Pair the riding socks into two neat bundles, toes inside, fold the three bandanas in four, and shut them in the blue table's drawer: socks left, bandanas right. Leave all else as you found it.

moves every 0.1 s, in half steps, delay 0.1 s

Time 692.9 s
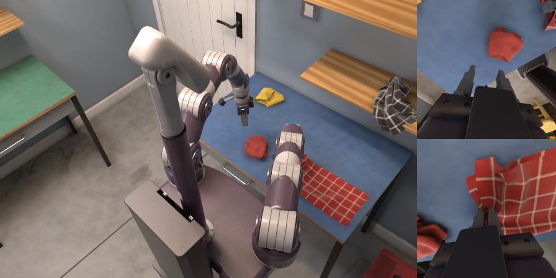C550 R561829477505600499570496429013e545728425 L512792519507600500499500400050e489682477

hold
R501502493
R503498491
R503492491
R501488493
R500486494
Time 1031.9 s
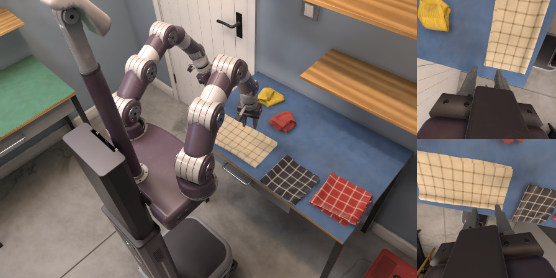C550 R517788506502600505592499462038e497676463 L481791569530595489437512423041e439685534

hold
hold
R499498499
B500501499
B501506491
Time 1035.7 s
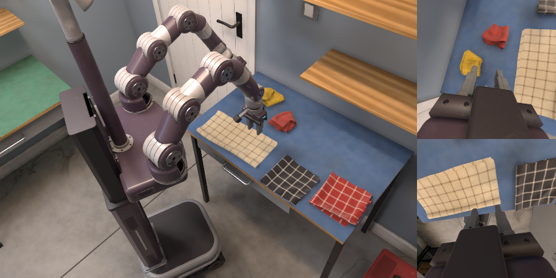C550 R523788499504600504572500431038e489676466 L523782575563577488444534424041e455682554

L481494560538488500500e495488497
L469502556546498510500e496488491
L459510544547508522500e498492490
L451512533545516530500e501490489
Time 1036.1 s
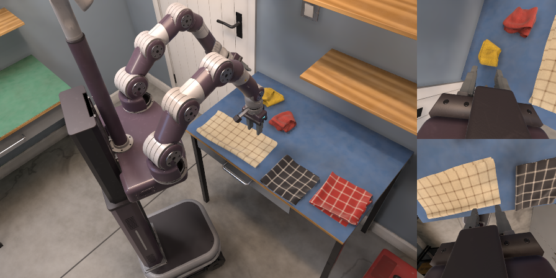C550 R523788499504600504572500431038e488677466 L518782587562577514448554434041e454679553

L445516519542524537500e501492489
L443516506534530542500e501492489
L441516497526534545500e502492487
L442514486520538544500
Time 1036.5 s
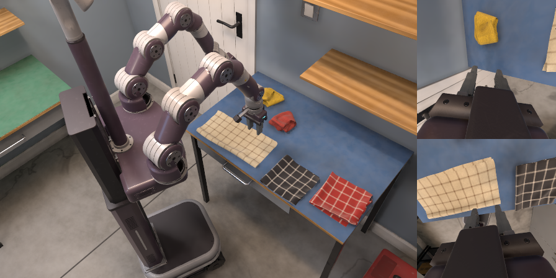C550 R523788499504600504572500431038e488677466 L506786591543586527422550462041e453677551

L446514474514542543500
L449510467506544541500e505492489
L453510460500546538500
L458508454494548533500
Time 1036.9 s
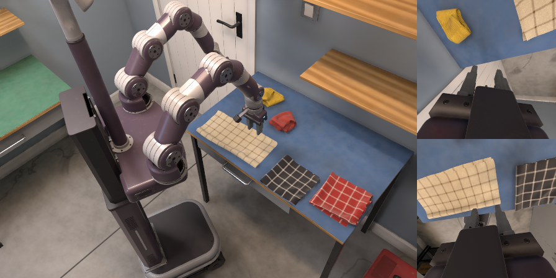C550 R523788499504600504572500431038e488677466 L495789586523595523403525493041e454675548

L461506453492546529500
L467502451489544526500
L473500452487542520500
L478498455485538517500
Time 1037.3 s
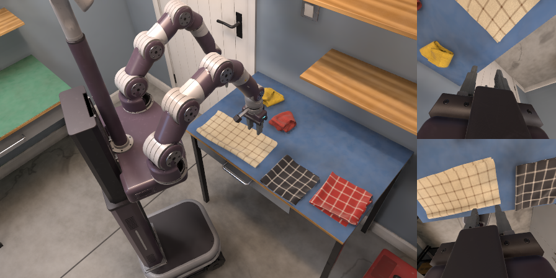C550 R523788499504600504572500431038e488677466 L487790576508599511403505525041e454673547

L483498460486534513500
L484496465486530509500
L489496469488524505500
L492496476491518504500
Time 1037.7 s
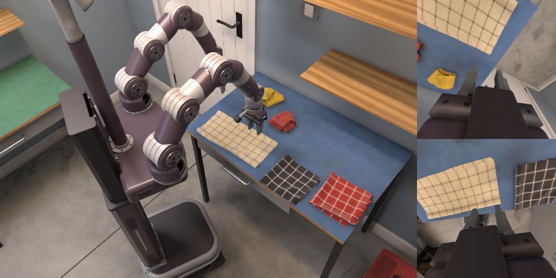C550 R523788499504600504572500431038e488677466 L484790568502600500412501548041e454672546

L493496483494512504500
L497496489
L498498495498502499500
hold
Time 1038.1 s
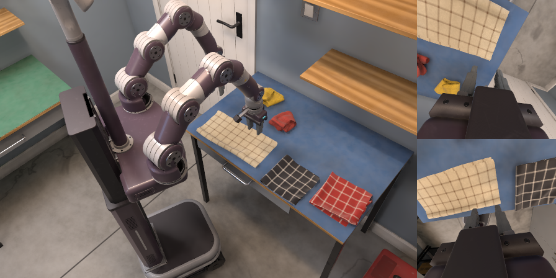C550 R523788499504600504572500431038e488677466 L483789565500600496416502554041e455672546

hold
hold
R494498504
R478500525
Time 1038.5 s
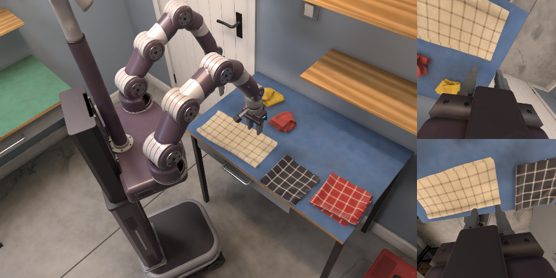C550 R523788499504600504572500431038e488677466 L483790565500600496416502554041e454672546

R449500555
R415500587
R379500609499498502500
R351502615
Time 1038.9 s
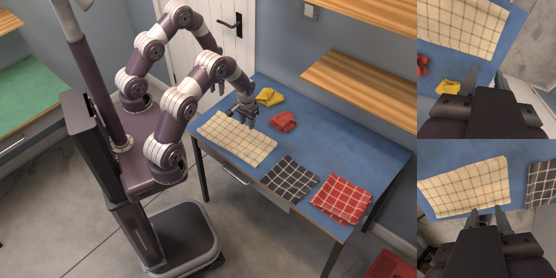C550 R509788513504600504572500431038e478678476 L483790565500600496416502554041e454672546

R333502605500500500500
R330502586500500500500
R344500564
R374502539502498501500
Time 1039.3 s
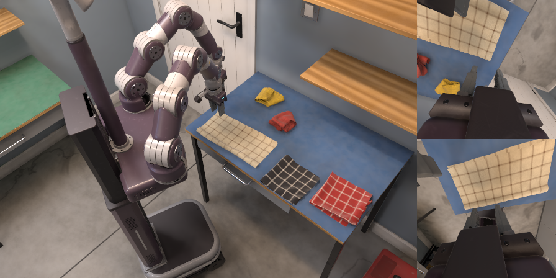C550 R474789534505600502573498431038e457681488 L483790565500600496416502554041e454672546

R420500520
R463498506
hold
hold
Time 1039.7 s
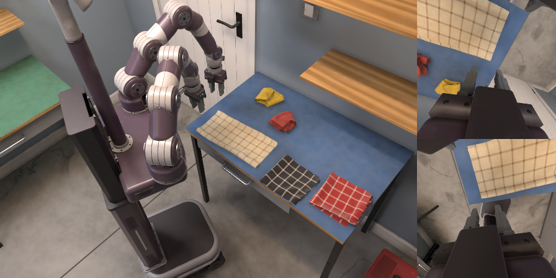C550 R460789538505600503573498432038e451681489 L483790565500600496416502554041e455672546

hold
hold
R499506497e502504505 L496504498e502508501
R499518497e502516505 L499518497e502522501
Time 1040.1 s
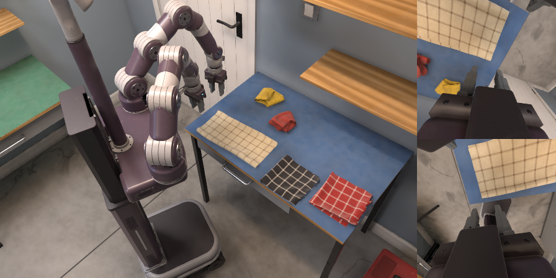C550 R460789538504600503573499432038e451681490 L483790565500600496416502554041e455673546

R499534497e500534504 L501532498e504536502
R499546497e500544504 L499544497e505544503
R498540499e501540503 L499540497e504540502
R498534499e501536503 L499534497e502538501
